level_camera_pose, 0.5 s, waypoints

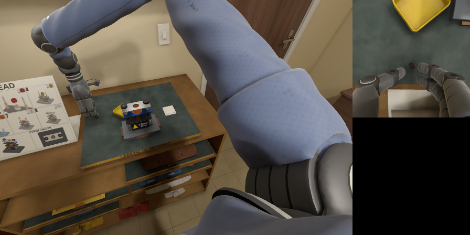R -423 522 577, 3 100 -4, 33 -5 -94, 26, tips 0 -25 177, 15 23 178, -15 24 178. Base. Camera 587, 0 70 71, 100 0 0
R394631394503600496533495406026t500500500i500500500m500500500 B500500500

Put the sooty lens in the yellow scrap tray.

R394636394503600496532495406026
